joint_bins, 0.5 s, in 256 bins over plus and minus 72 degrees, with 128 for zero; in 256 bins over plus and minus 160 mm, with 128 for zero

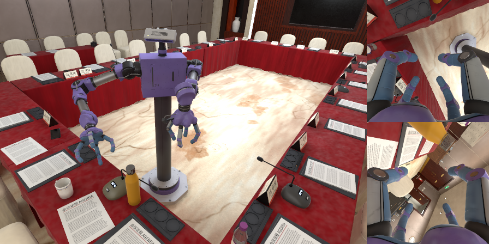R joints -14 72 109 41 -10 40, 676 -462 310, 94 22 -27, 29 -5 96, 139, tips 0 -80 179, 79 0 179, 0 79 179, -79 0 179. L joints 77 -22 38 59 -154 146, 738 -6 390, 0 0 -100, -47 -88 0, 79, tips 0 49 179, 49 0 179, 0 -49 179, -49 0 179. Camera 1635 -249 1044, -83 22 -51, 24 97 3

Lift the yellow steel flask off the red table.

155 100 117 168 73 110 182 128 128 128 128 128 128 128 128 128 128 128 128 128 128 128 128 128 128 103 128 128 128 128 128 128 128 128 128 128 128 128
